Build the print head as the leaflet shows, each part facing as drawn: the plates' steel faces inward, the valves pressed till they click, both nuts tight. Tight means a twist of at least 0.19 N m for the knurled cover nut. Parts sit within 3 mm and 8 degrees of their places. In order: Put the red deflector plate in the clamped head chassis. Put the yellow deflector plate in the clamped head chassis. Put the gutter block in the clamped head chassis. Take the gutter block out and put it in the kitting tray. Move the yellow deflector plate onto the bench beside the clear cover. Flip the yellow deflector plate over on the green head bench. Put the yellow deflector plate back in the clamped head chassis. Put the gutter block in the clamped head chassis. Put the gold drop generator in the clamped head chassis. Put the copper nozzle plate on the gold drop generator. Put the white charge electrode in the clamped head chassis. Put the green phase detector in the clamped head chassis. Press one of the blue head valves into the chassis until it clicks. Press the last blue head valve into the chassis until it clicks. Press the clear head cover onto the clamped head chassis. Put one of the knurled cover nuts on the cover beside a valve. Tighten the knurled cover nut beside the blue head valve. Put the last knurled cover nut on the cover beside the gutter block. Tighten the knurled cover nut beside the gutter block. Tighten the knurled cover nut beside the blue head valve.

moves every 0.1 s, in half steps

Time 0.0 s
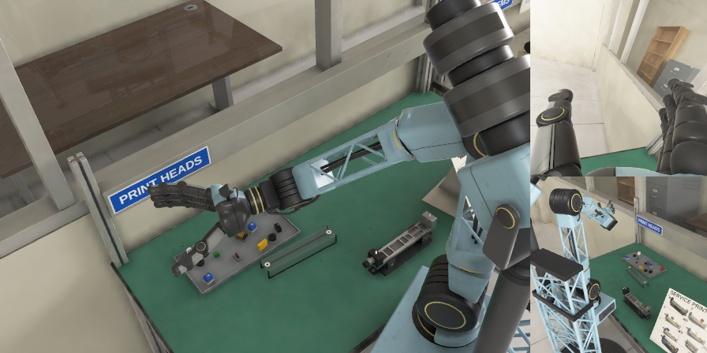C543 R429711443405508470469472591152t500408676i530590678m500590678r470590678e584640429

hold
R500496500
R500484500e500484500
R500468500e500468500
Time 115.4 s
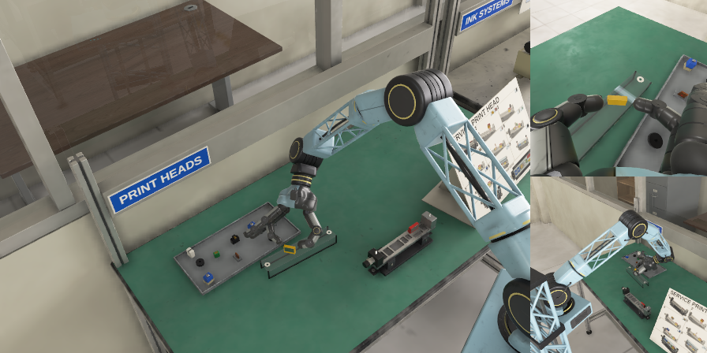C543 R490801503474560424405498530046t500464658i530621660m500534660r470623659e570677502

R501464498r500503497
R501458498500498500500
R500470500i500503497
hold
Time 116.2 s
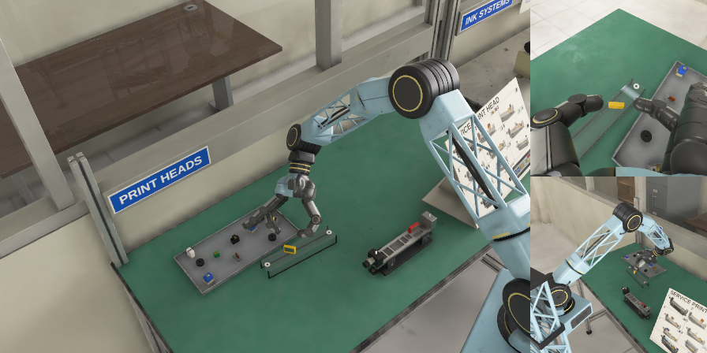C543 R490791504476565428405498530046t500464658i530619662m500534660r470622659e571665494

R499464493563498479500i500503497e520398416
R500478496569498478500i500503497e516410415
R498484492568496479500i500503497e501424414
R497494494565496480500i500504496e488440416
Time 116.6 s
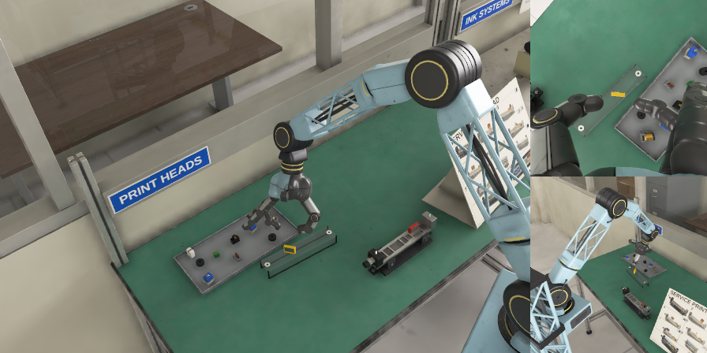C543 R491784503490594467404499528046t500464658i530616664m500534660r470622659e574646477

R497504496560498482500e477458424
R496508495547498484500i500506495e473474440
R496506495527498492500e480488465
hold
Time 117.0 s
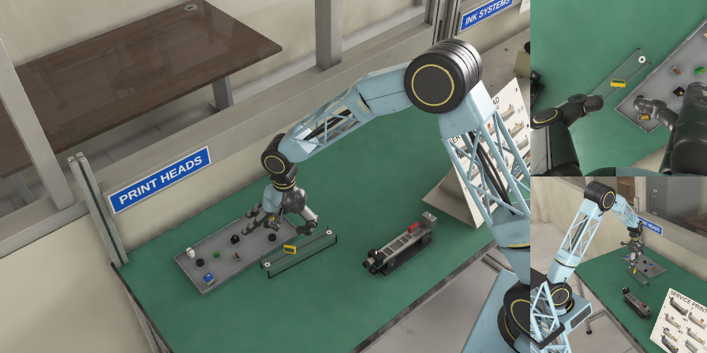C543 R490785502499600498404500526046t500464658i530617664m500534660r470622659e570640465

Ri500505496
Ri500505496
Ri500505496
R502500501i500504496
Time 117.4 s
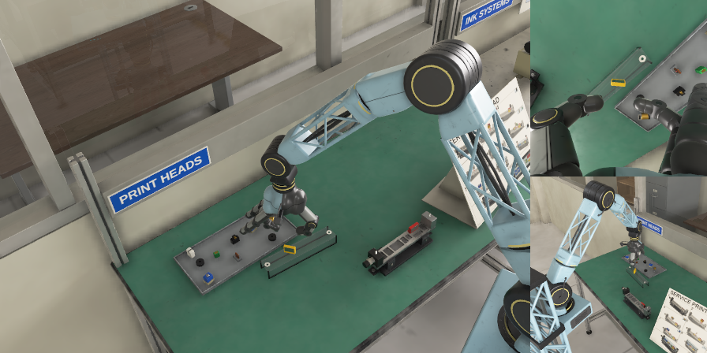C543 R490785502500600499404500526046t500464658i530622660m500534660r470622659e569640465

Ri500503497
hold
Rt500499501m500501501
Rt500491509m500509508
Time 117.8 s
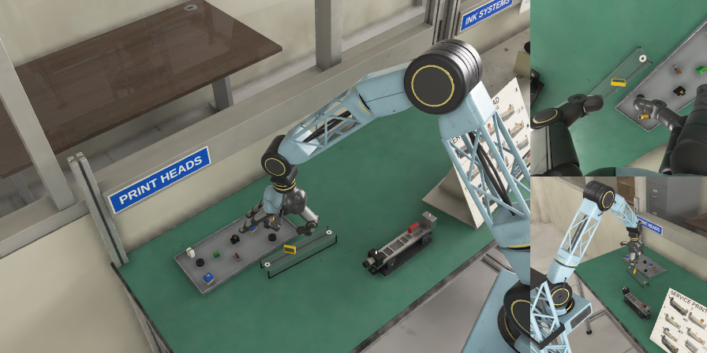C543 R490785503500600499404500526048t500463659i530624657m500534661r470622659e569640465

Rt500472519m500528518
Rt500454517m500542517
Rt500456509m500544508
Rt500473502
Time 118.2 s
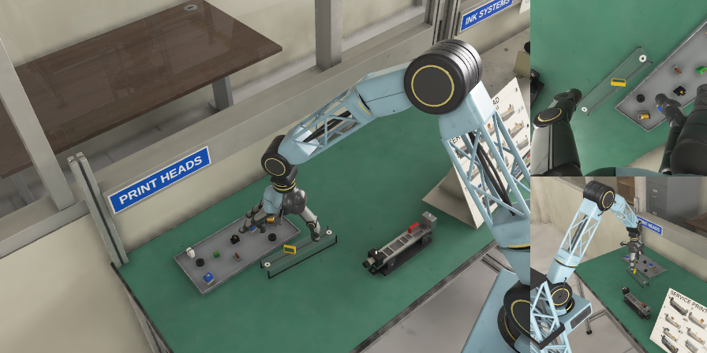C543 R490785503500600499404500526143t500417678i530624657m500583679r470622659e569640465

Rt500485497m500514498
hold
Rm500501500
R500496500t500500499m500497500r500502498
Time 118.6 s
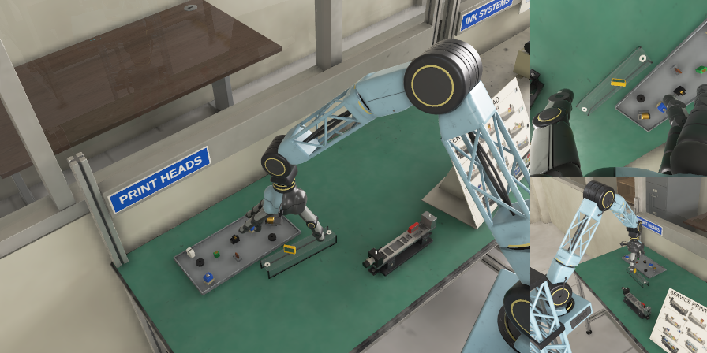C543 R490785503500600499404500526152t500409676i530624657m500590678r470622659e569640465

R500482500t500504500m500493501
R501474498502502501500t500508500m500490500
R500486496503504504500t500510500m500490500
R499510493503506504500t500510500m500490500
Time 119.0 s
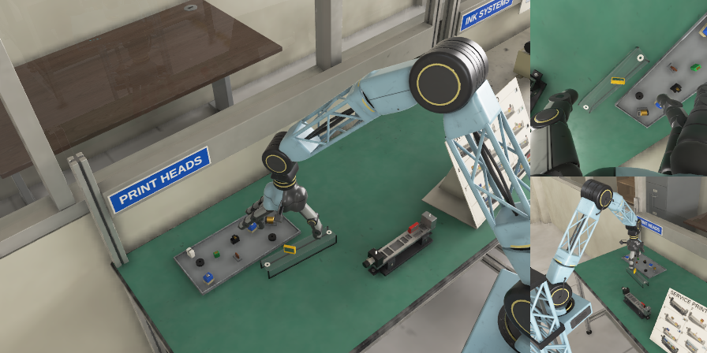C543 R490782502498600501404498528137t500418676i530625657m500578678r470621660e571638463

R501540494501506503500t500509500m500490500
R500554496501504503500t500507500m500489500
R501546498t500506500m500489500
R500528500t500506500m500489500
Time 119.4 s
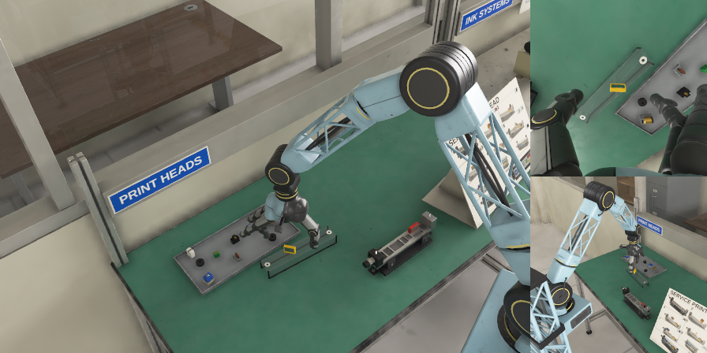C543 R490791501497600501405497531115t500427677i530625657m500565678r470621660e568641464

Rt500507500m500489500
R500504500t500508499m500489499
Rt500508499m500489500
Rt500509499m500489500
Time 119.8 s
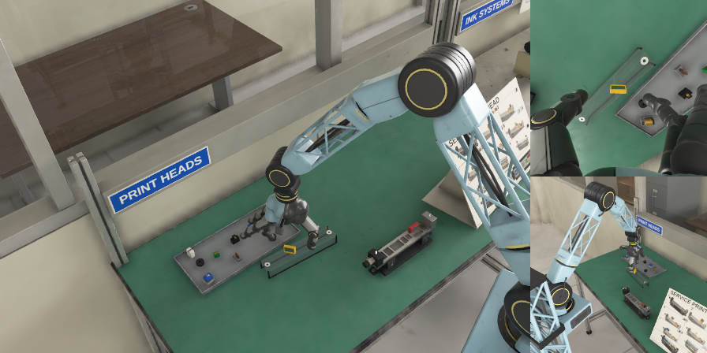C543 R490792501497600501405497531093t500436676i530625657m500552678r470621660e567642465

Rt500509500m500489500
Rt500509500m500488500
Rt500510500m500488500
Rt500509500m500489500
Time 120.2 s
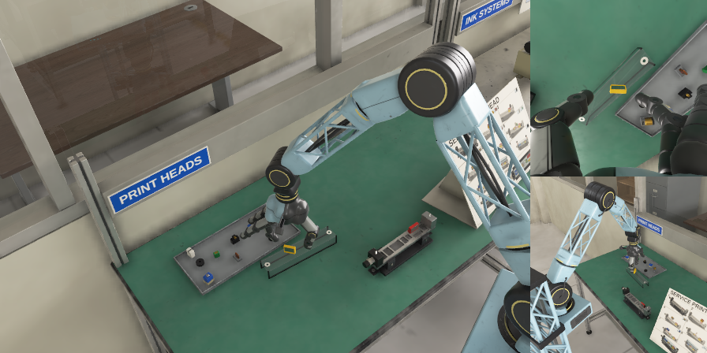C543 R490792501497600501405497531069t500446676i530625657m500538678r470621660e567641465

Rt500510500m500495500
Rt500510500m500496500
Rt500511500
Rt500512500
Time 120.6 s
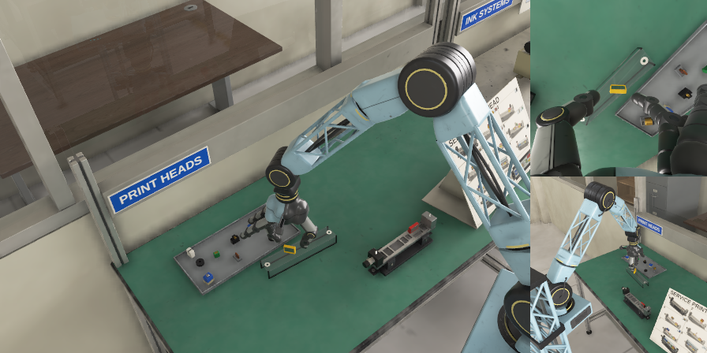C543 R490792501497600501405497531052t500457676i530625657m500533678r470621660e567641465

Rt500501500m500497500
Rt500503499i500496504m500493498r500501499
Rt500502500i500501500m500501500r500503497
Rt500505500m500502500
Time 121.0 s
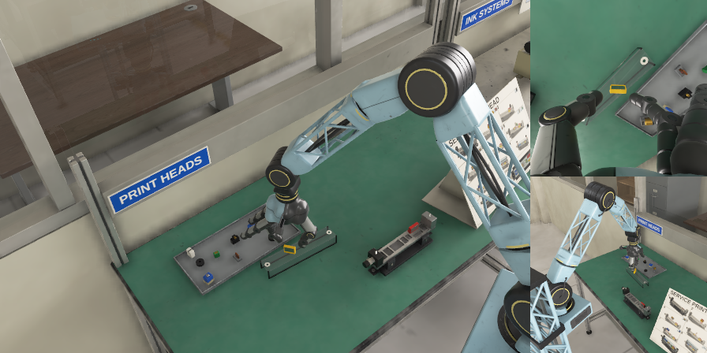C543 R490792501497600501405497531045t500461676i530624658m500530677r470620661e567641465

hold
Rt500501500i500500499m500499500
Rt500503499i500498501m500494499r500502498
Rt500502500i500501499m500501500r500504496
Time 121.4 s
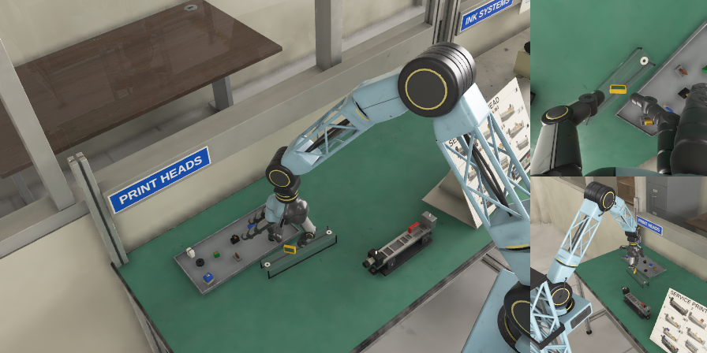C543 R490792501497600501405497531041t500464675i530619662m500528677r470620661e567641465

Ri500503497
Ri500503497r500503497
Ri500505496r500503497
Rr500503497
Ri500505496r500506494
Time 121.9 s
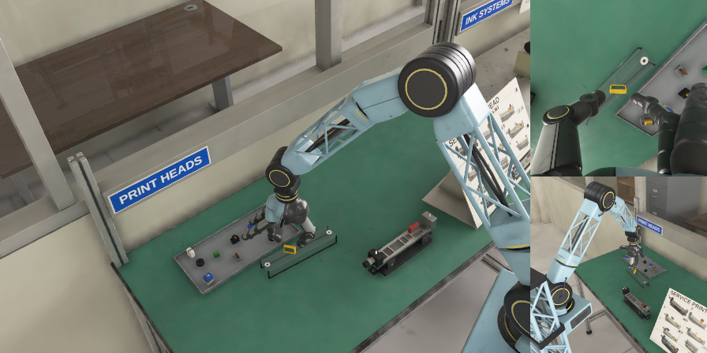C543 R490792501497600501405497531043t500466676i530621660m500532678r470618663e567641465

Ri500504496
Ri500502498
hold
hold
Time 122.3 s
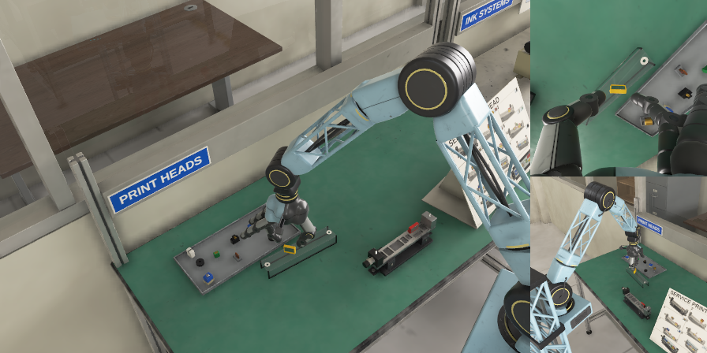C543 R490792501497600501405497531043t500466676i530624657m500532678r470619662e567641465

R500512500
R498524499
R498530499
R501526498t500501500m500499500
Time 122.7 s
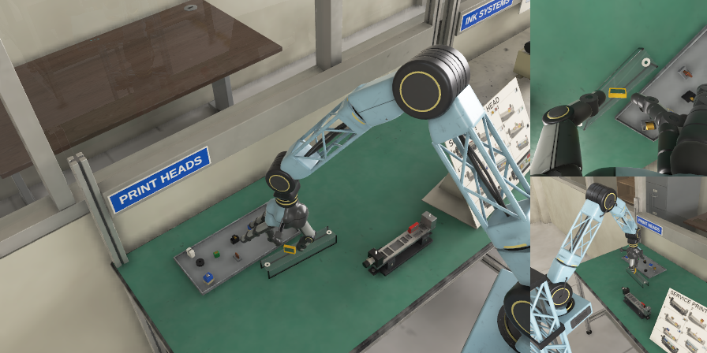C543 R490797501497600501405497531043t500466676i530624657m500532678r470619662e565643466

R501518498t500505500m500496500
R500510500t500508500m500492500
Rt500510500m500490500
Rt500503499i500499501m500496499r500505495
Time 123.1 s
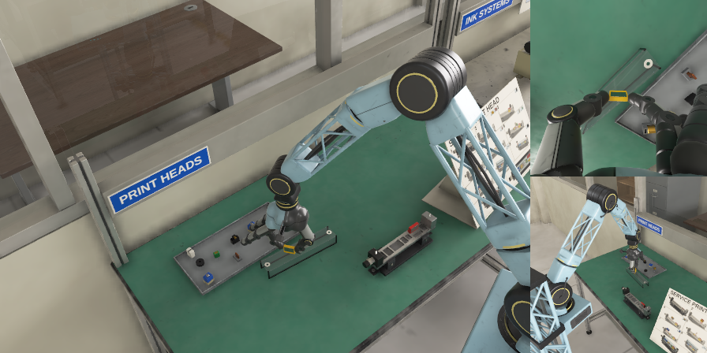C543 R490799501497600501405497531031t500472676i530624657m500526678r470619662e564645467

Rt500506498i500494505m500490497r500502498
Rt500510496i500493506m500483494r500498502
Rt500511496i500492506m500483494r500495504
Rt500512496i500492506m500482494r500494504
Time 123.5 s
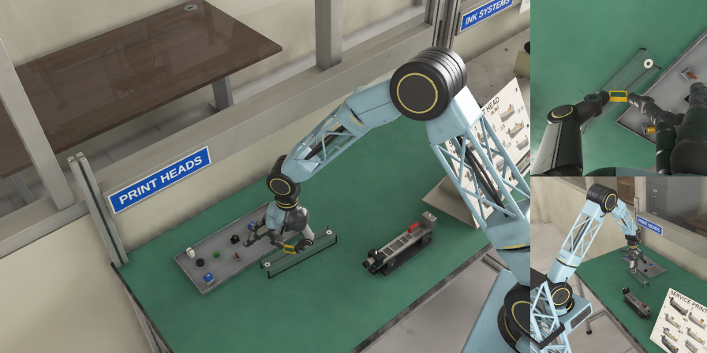C543 R490799501497600501405497531029t500473675i530616664m500525677r470615666e564645467

Ri500492506r500494504
Ri500492505r500494504
Ri500492505r500493505
Ri500492505r500493504
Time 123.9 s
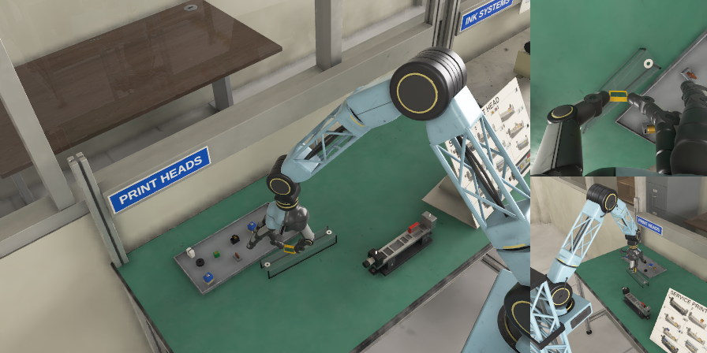C543 R490799501497600501405497531029t500473675i530608670m500525677r470608670e564645467

R500492500i500492505r500497502
R500484500i500492504
R500472500r500499501
R500464500i500496502r500499500
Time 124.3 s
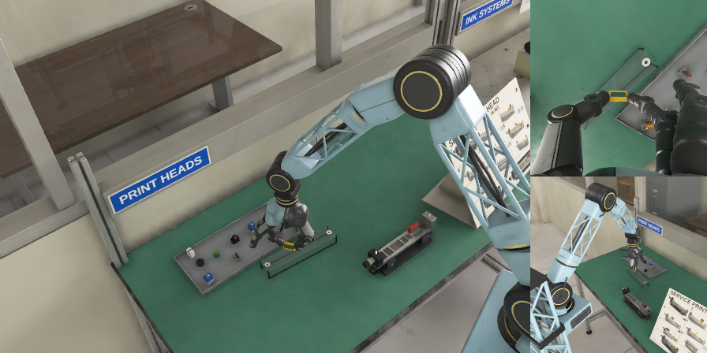C543 R490795501497600501405496531029t500473675i530598675m500525677r470604673e565643466

R500474500498500499500i500496501r500501499
hold
Ri500498501r500498501
hold
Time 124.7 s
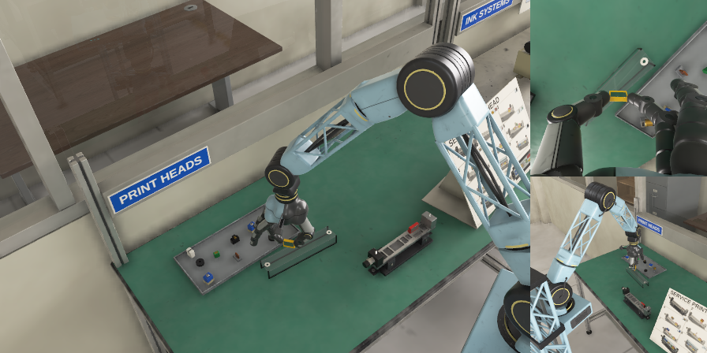C543 R490793501497600501405497531029t500473675i530595676m500525677r470604672e566642465

R503496499500504500500
R513488500502520501500r500497501
R533478502503538504500
R563476502505554507500r500497501
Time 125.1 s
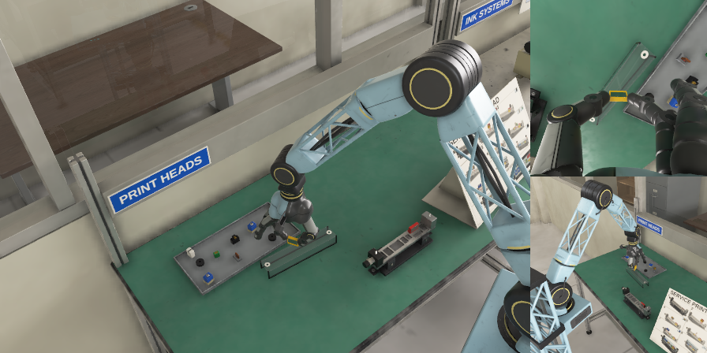C543 R493790501496600502410496544029t500473675i530595676m500525677r470600674e568639462

R592482506507566513500r500496502
R610488507509572516500
R619490507511572517500r500496502
R623492507510572515500
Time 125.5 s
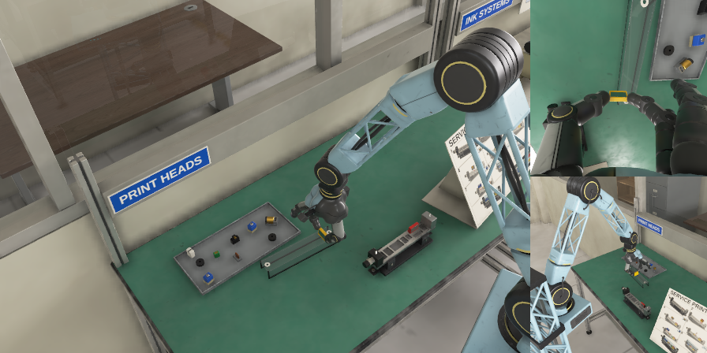C543 R515787503488599512444483581029t500473675i530595676m500525677r470596676e579628450

R625494508507572513500
R627494509504572509500
R627496509503572504500
R625498508498572499500
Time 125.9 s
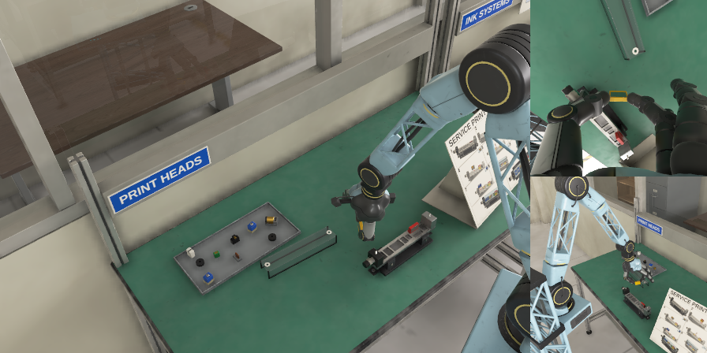C543 R545786505491597522502478597029t500473675i530595676m500525677r470595677e586622439

R624500510496572495500
R622500513492572494500
R618502513491574491500
R610506511491574491500
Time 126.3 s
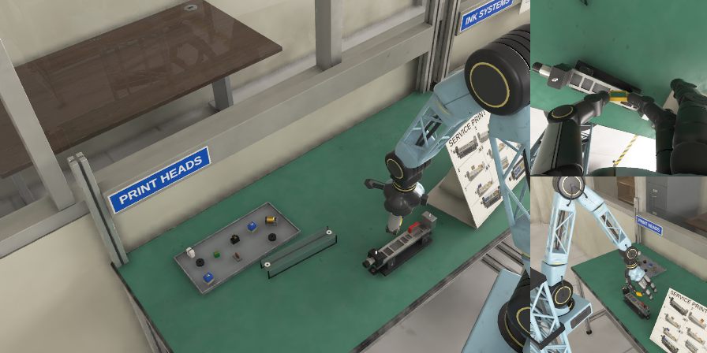C543 R568786507503598519547482587029t500473675i530595676m500525677r470595677e587620436

R595510510494572490500
R564514507496558491500
R533518506498538495500
R512514504499518497500
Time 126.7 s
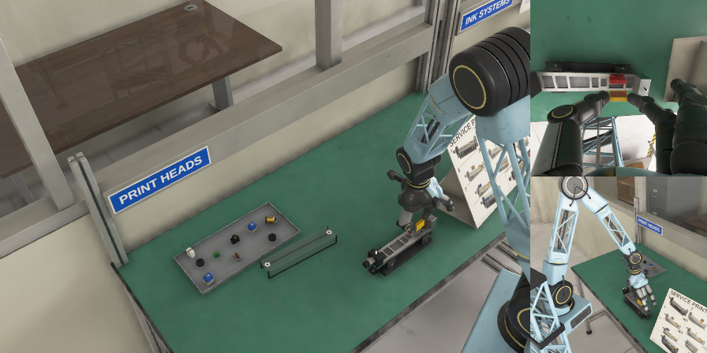C543 R584789509513598512579482559029t500473675i530595676m500525677r470595677e582623439

R504506502499506497500
R500500500
hold
hold
hold
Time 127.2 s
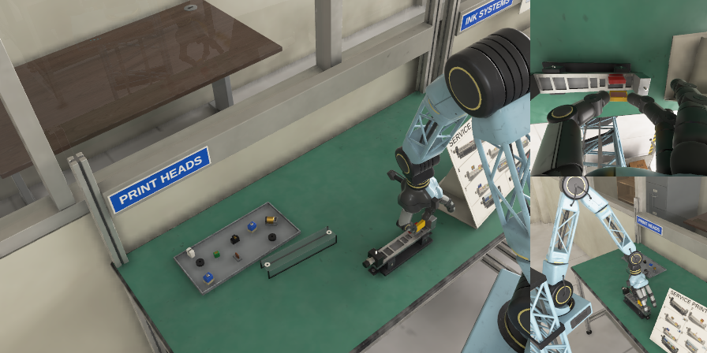C543 R584790509515598511579482558029t500473675i530595676m500525677r470595677e581624440

R496506503
R495512504
R498516504
R500518500502500501500
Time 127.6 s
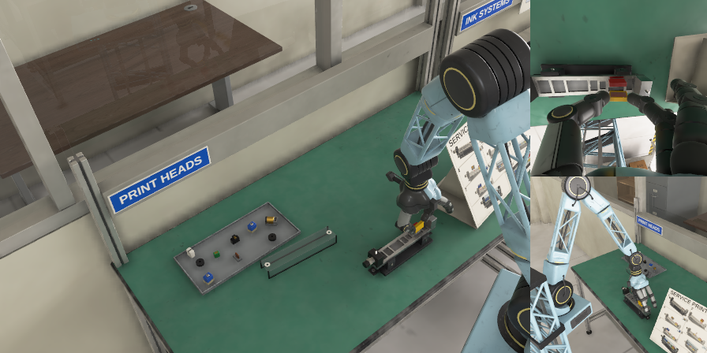C543 R583792509515598511579482558029t500473675i530595676m500525677r470595677e579625442

R500516500
R500512500
R500506500
hold
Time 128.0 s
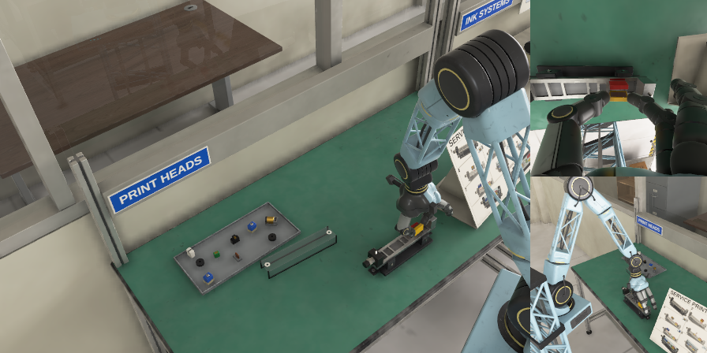C543 R583795509514598512580481558029t500473675i530595676m500525677r470595677e577626444

hold
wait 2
R500504500
R502506501
R503506499502500501500
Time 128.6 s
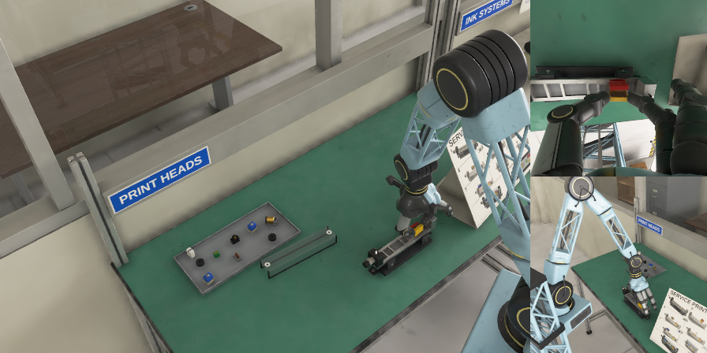C543 R583795509514598512580481558029t500473675i530595676m500525677r470595677e577626444

hold
hold
R501502498
hold
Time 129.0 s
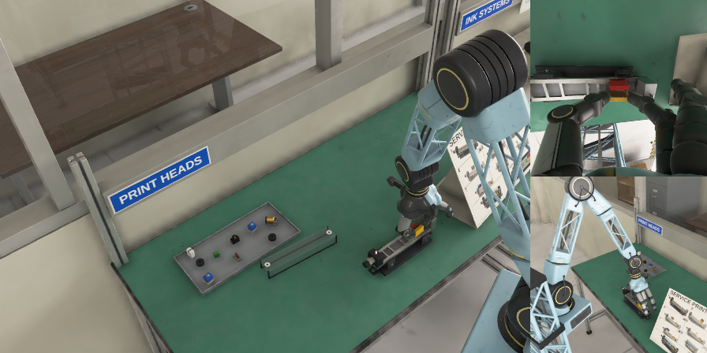C543 R584796509514598512580481558028t500473675i530595676m500525677r470595677e577626444

R500500500
R499500502
R499502502
hold
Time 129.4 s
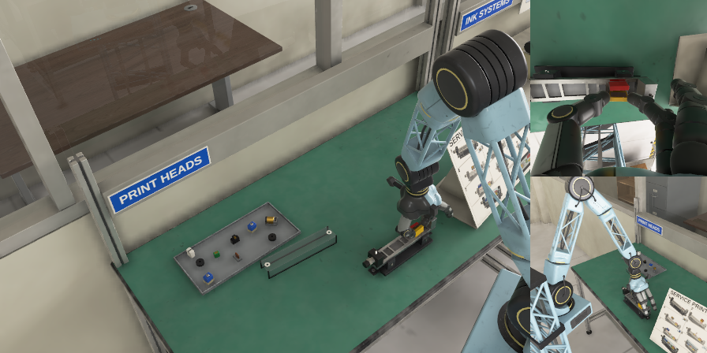C543 R583796509514598513580481558028t500473675i530595676m500525677r470595677e577627445

R501500498
hold
R501500498
hold
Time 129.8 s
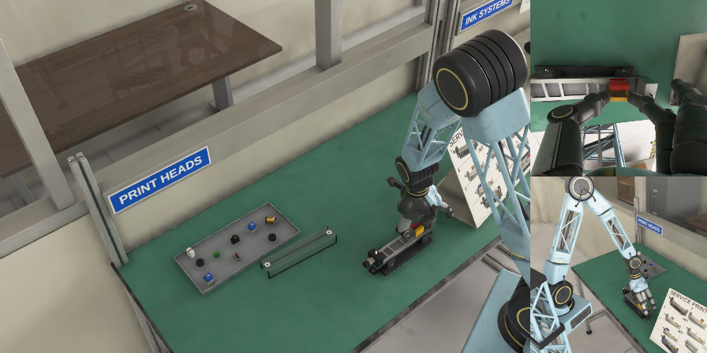C543 R584796509514598513580481558028t500473675i530595676m500525677r470595677e577627445

R500502500
hold
R499502502
hold
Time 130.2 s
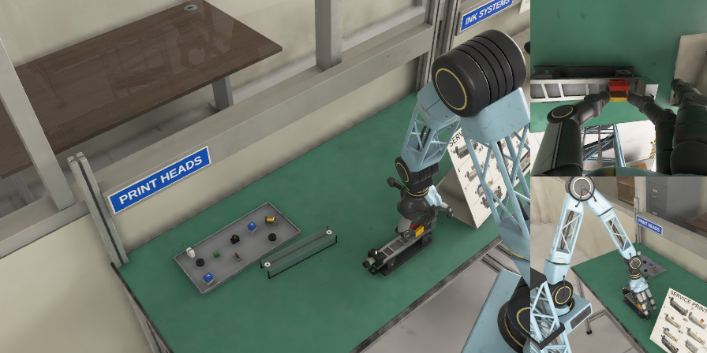C543 R584797509514598513580481558028t500473675i530595676m500525677r470595677e577627445

R500502500
R500504500
R498504499
hold
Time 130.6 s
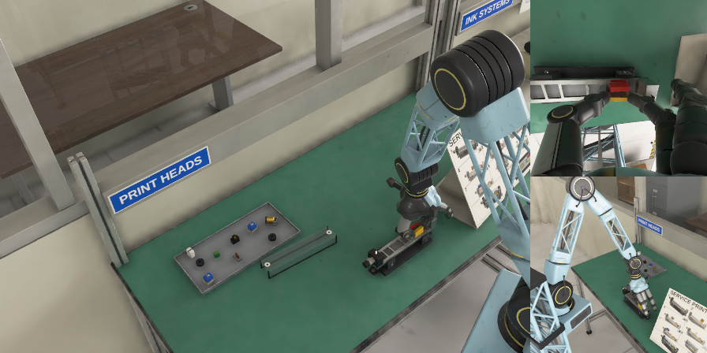C543 R583797509514598513580481558028t500473675i530595676m500525677r470595677e576627445

hold
hold
R499502497t500508498m500486495
Rt500503500m500495499
Rt500499500m500500501
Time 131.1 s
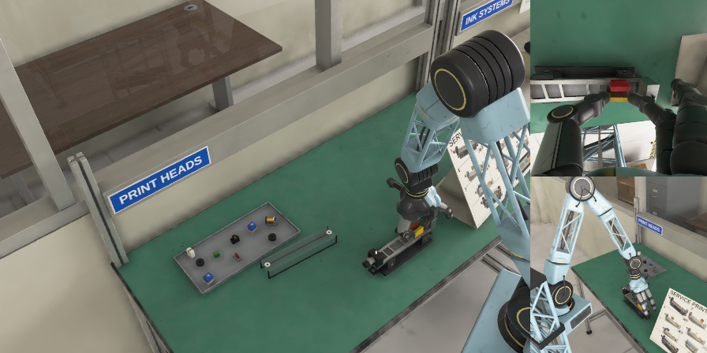C543 R583797509514598513580481558030t500473675i530595676m500526678r470595677e576627445

Rm500501500
Rt500499500
Rt500498500m500500499
Rt500496500m500501499
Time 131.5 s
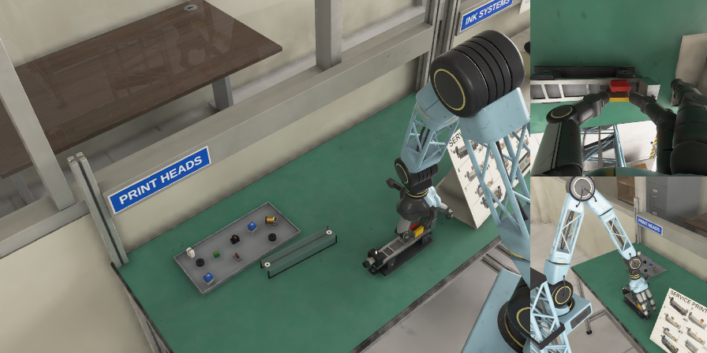C543 R583797509514598513580481558033t500472675i530595676m500528678r470595677e576627445

Rt500497500
Rm500501500
hold
hold
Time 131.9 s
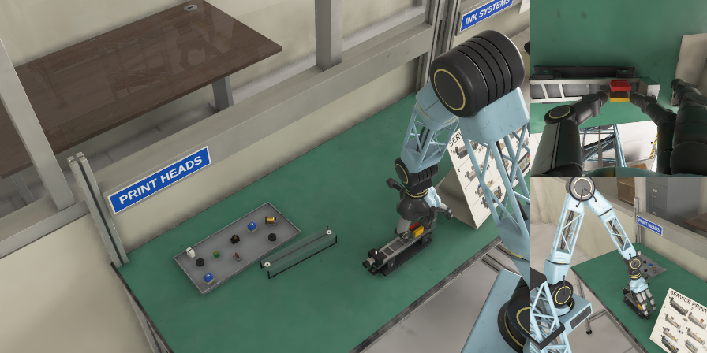C543 R583797509514598513580481558037t500469675i530595676m500529677r470595677e576627445

hold
R498500499
hold
R500498500
R500494500
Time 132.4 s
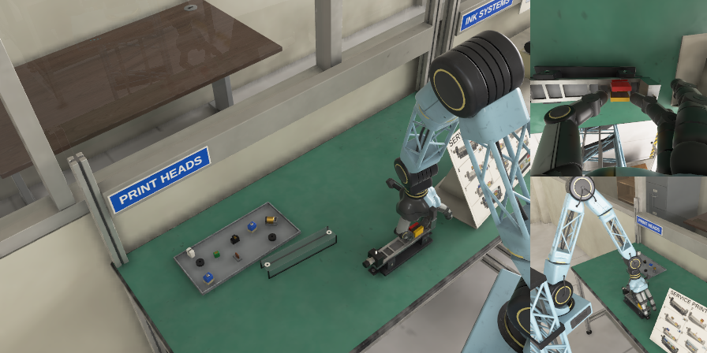C543 R583797509514598513580481558037t500469675i530595676m500529678r470595677e576627445

R500490500
R500484500
R500480500i500510495r500510495
R500486500t500499500i500517491m500501500r500517491
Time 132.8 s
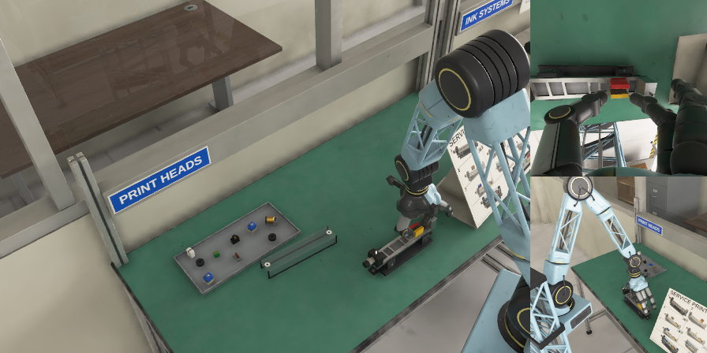C543 R583794509514598513580481558037t500469675i530596676m500529678r470597676e578625443

Rt500498500i500517490r500522486
Rt500498501i500516489r500518487
Ri500514490
Ri500511491r500508494
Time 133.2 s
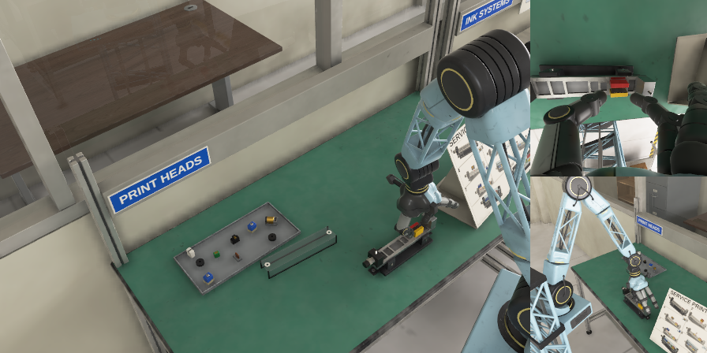C543 R583793509514598513580481558040t500467676i530618663m500530678r470620661e578625442

hold
R498496499t500502500i500503497m500499500r500503497
R486476501r500501499
R466460504499500502500t500506499i500498502m500492499r500498502e520484472
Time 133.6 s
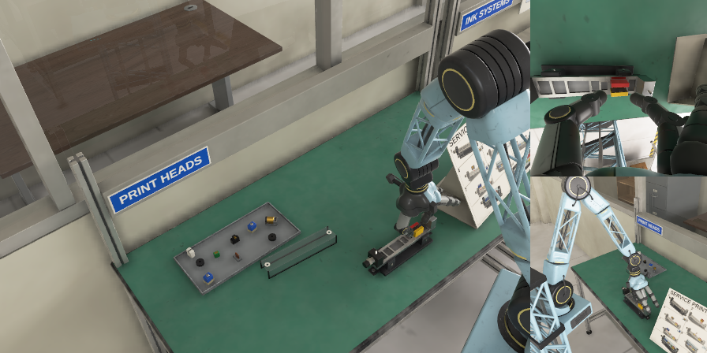C543 R582791509514598513580481558039t500468676i530624657m500530678r470624657e579624440

R426466506504500505500t500502500i500501500m500498501r500501499e503490472
R389484509509500509500t500504499i500499501m500495499r500499501e476502476
R368498509513500514500t500499500i500501499m500502500r500501499e461508479
R367502511517500518500m500502500r500503497e462510482
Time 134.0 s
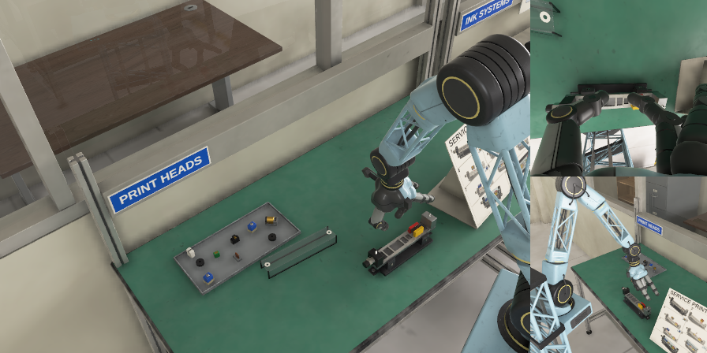C543 R564787510509598517581483557031t500471675i530623658m500525677r470622660e575624435

R370502510518498521500e468510488
R367502511516498522500
R367504511510498519500
R368504514503498515500r500504496
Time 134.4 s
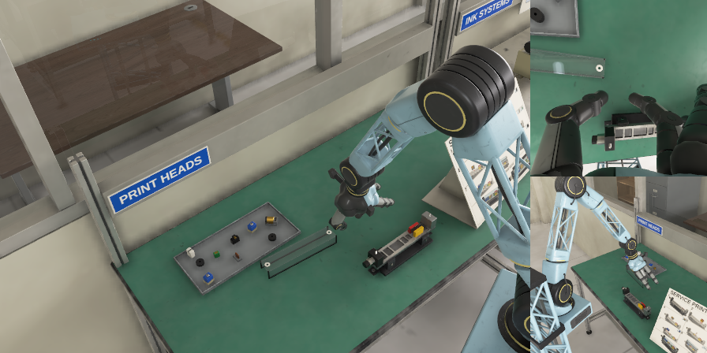C543 R532787513495596528582488556035t500470675i530624657m500528678r470622659e567627433

R368504513500498513500
R368506514496498512500
R368506513494498508500
R367508515491498504500
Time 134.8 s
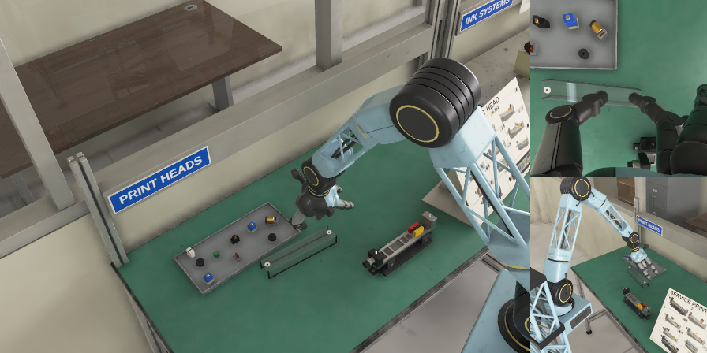C543 R508788515489596526582494556035t500470675i530624657m500528678r470622659e556634436

R365508514486498497500
R369508516482498491500
R377510514482498488500e428576537
R387512512482498486500e433580541
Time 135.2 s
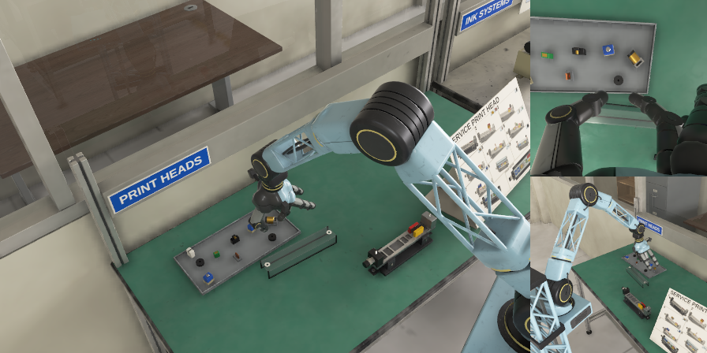C543 R476791518494599514582497558035t500470675i530624657m500528678r470622659e540649442

R393514513484498487500e434586539
R394518511487498491500
R400524510489500494500
R427532509493500496500
